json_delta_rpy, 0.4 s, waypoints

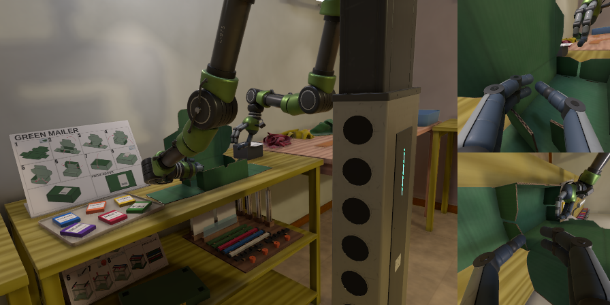R 518 -179 130, 7 79 -61, 6 61 79, 22, tips 0 -21 145, 12 18 146, -12 18 146. L 553 44 85, 55 -83 -9, -82 -52 -23, 3, tips 0 11 146, 12 -9 147, -12 -10 147. Base. Camera -368 765 373, 69 -69 -21, -72 -70 -7

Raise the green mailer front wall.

{"right": {"position": {"x": -18.6, "y": -102.4, "z": -52.9}, "rotation": {"roll": -4.4, "pitch": 0.5, "yaw": 0.8}, "grip": 0.16, "thumb": {"thumb_x": 0.0, "thumb_y": 2.4, "thumb_z": -0.4}, "index": {"index_x": 0.0, "index_y": 0.2, "index_z": 0.0}, "middle": {"middle_x": 0.0, "middle_y": 0.2, "middle_z": 0.0}}, "left": {"position": {"x": -3.7, "y": -1.7, "z": -7.6}, "rotation": {"roll": -1.1, "pitch": -2.3, "yaw": 0.0}, "thumb": {"thumb_x": 0.0, "thumb_y": 0.8, "thumb_z": -0.7}, "index": {"index_x": 0.0, "index_y": -0.4, "index_z": 0.1}, "middle": {"middle_x": 0.0, "middle_y": 1.1, "middle_z": 0.2}}, "base": {"forward": 0.0, "left": 0.1, "turn_left": 0.0}}
